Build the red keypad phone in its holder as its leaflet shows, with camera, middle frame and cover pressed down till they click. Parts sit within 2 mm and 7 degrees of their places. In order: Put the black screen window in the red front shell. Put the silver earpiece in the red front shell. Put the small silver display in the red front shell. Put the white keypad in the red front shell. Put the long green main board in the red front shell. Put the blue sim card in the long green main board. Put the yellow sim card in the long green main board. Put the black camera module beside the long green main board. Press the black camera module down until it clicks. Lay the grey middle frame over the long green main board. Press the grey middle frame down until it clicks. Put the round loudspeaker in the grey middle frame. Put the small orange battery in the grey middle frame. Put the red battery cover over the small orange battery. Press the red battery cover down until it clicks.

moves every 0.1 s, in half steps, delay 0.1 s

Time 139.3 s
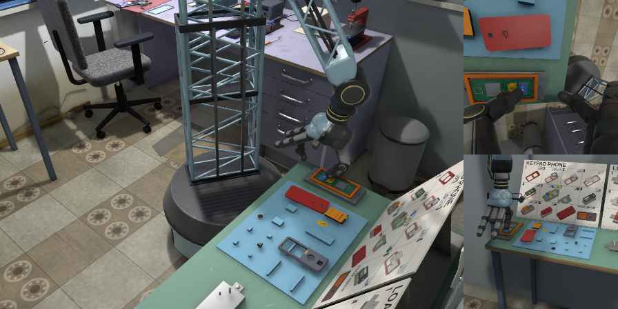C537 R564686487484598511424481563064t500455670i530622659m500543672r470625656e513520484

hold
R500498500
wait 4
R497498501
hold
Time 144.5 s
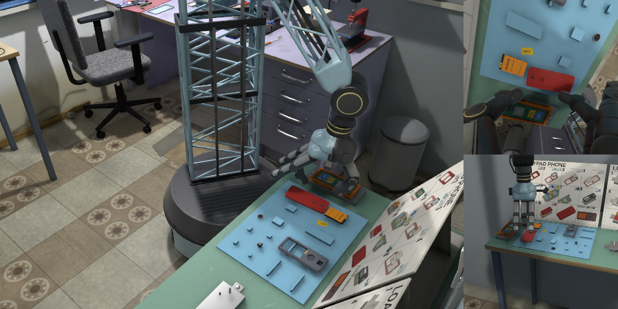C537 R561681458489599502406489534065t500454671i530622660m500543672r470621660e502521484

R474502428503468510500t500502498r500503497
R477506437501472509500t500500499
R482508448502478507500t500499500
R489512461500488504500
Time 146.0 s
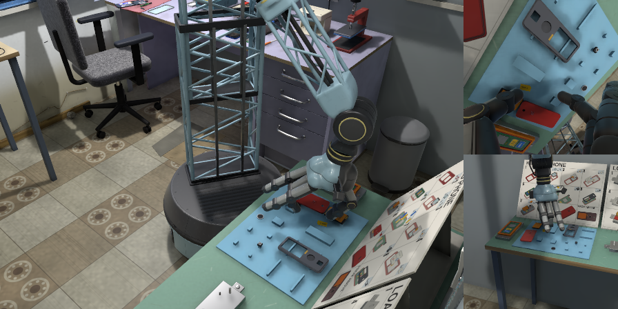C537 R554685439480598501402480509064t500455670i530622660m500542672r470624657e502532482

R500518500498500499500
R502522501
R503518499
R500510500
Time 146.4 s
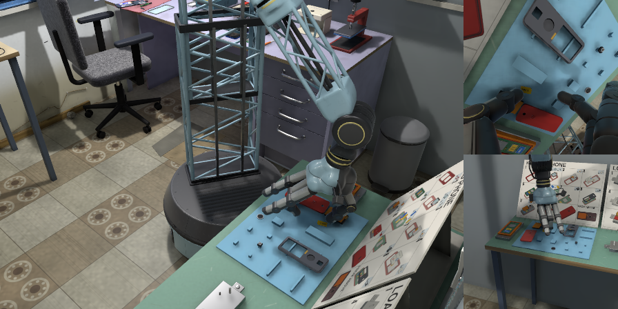C537 R554688439481598500402481509064t500455670i530622660m500542672r470625657e503535482

hold
hold
hold
R500500500500498500500
R501502498
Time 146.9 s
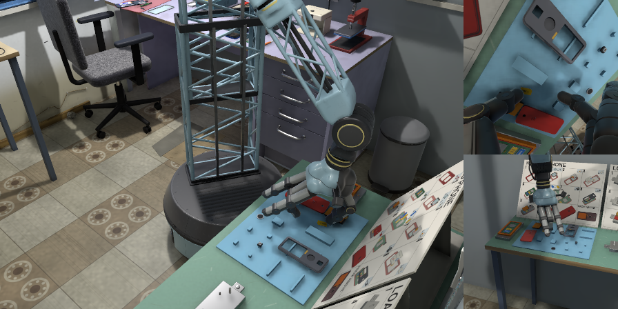C537 R554689439481598500402481509064t500455670i530622660m500542672r470625657e503535482

R500504500
R500504500
R500504500
R500504500
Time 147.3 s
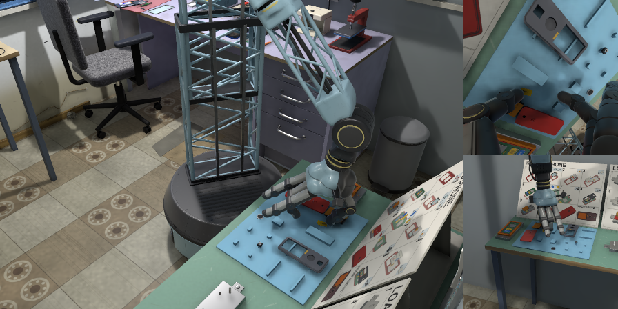C537 R554690439481598500402481508064t500455670i530622660m500542672r470625657e503536482

R499504502
R500500500
hold
hold
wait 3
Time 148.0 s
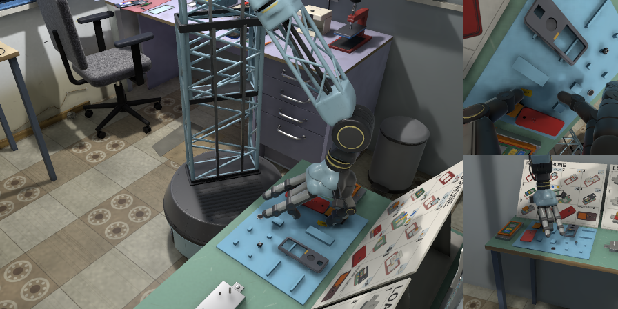C537 R554690439481598500402481508064t500455670i530622660m500542672r470625657e503536482

R497500501
R495500502
R493500502
R494500500
R494500500
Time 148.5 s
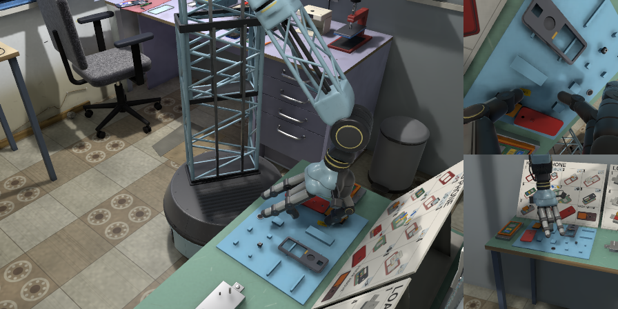C537 R553690439481598500402481508064t500455670i530622660m500542672r470625657e503536482

R494502500
R493502502
R491502501
R489502500
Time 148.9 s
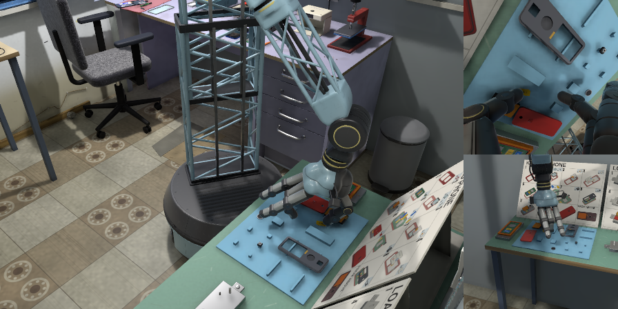C537 R552690439481598500402481508064t500455670i530622660m500542672r470625657e502535482

R487500501499500502500
R484500502
R482502502t500502500
R480502503
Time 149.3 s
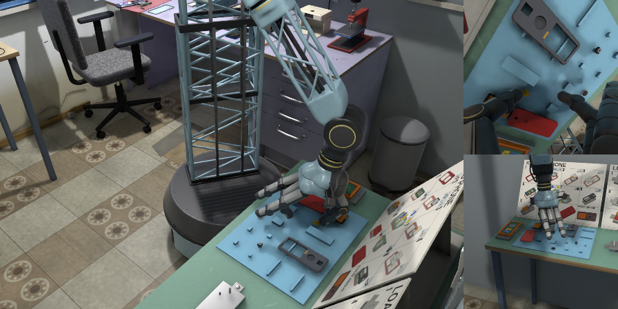C537 R549690439481598500402481508064t500455670i530622660m500542672r470625657e500534482

R478500502
R478500502t500503500
R480500501
R480500501
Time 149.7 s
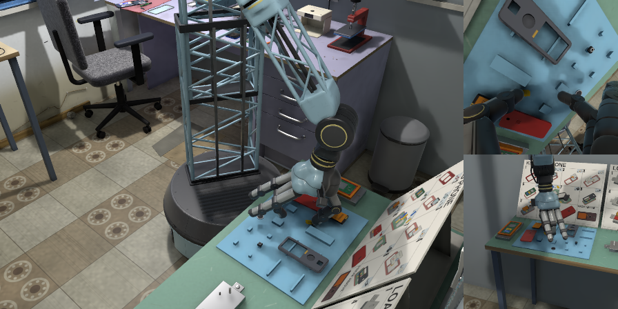C537 R545690440481598500402481508063t500456670i530622660m500542672r470625657e497533482

R480500501t500502500
R480500503
R481500504t500501500
R482500502t500498500
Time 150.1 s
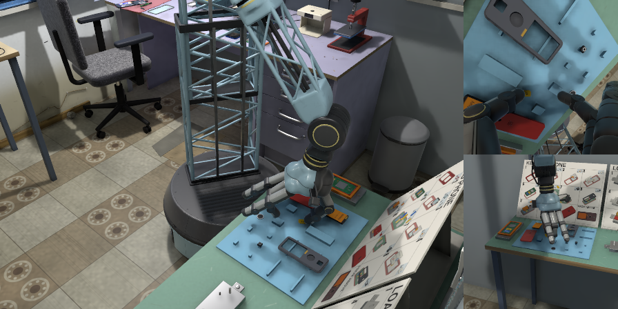C537 R540690440480598500402480508061t500458670i530622660m500542672r470625657e494532482

R480502501
R480502503
R478502502t500498500
R480502503
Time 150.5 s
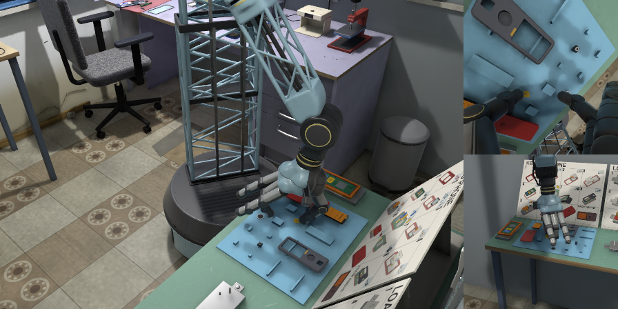C537 R537690440481598500402481508063t500456669i530622660m500542672r470625657e492532483

R480502503
R482502502
R487502499t500501501
hold
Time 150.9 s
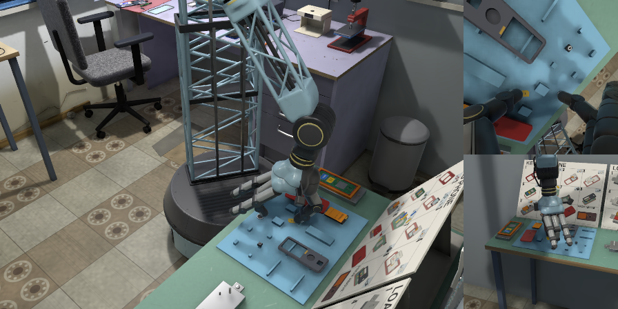C537 R534690441481598500402481508065t500454669i530622660m500542672r470625657e489531483

Rt500502501
hold
R500498500500500500500
R500494500499500502500t500502500
R504490500499502502500t500504496i500503497m500498496
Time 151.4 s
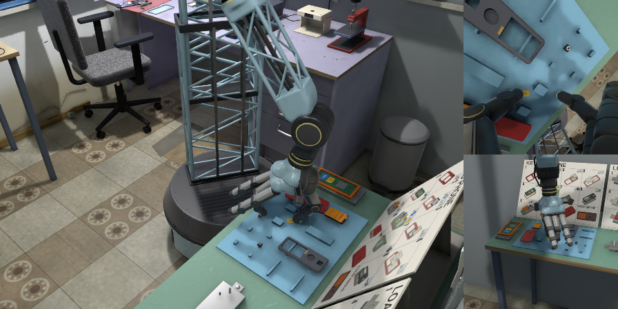C537 R533690441481598500402481508064t500455670i530622660m500542672r470625657e489531483

R511486500501502498500t500507490m500494491
R515486499500500489500t500509488m500491489
R522496500499500480500t500509491m500490492
R528504500501500475500t500507495m500490496
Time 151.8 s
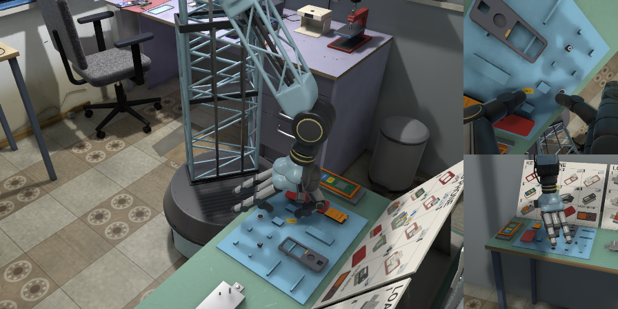C537 R536687441485599500401486509048t500463661i530621660m500535663r470625657e487529483

R525506501500500478500
R516502498499500485500t500503500m500497499
R509500499499500491500t500503501m500498500
Rt500499503
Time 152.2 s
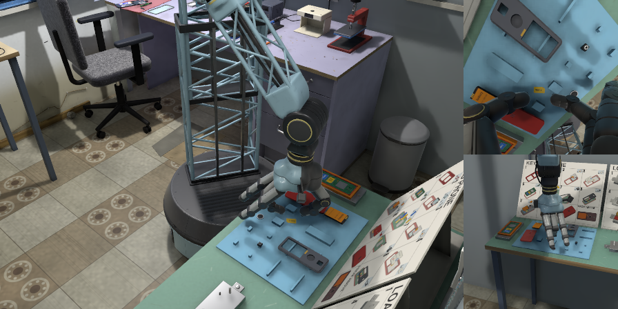C537 R541688441498600500400498509034t500469657i530621660m500527660r470625657e480531484

Rt500496503i500505496
R499500502t500502500m500499500
hold
Ri500501499
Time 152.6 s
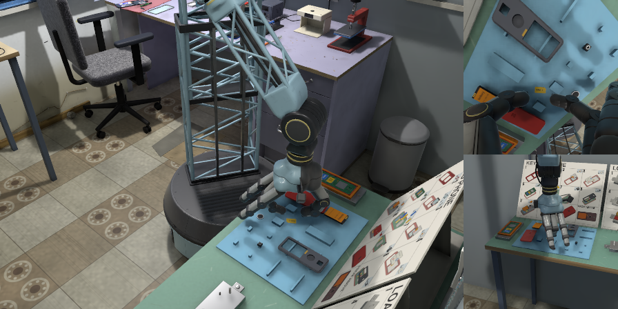C537 R541688441499600500400499509033t500470658i530625657m500526660r470625657e479531484

hold
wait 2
R500490500500502500500
R500480500500504500500t500498500m500502500
R501476498500512500500t500494500m500506500
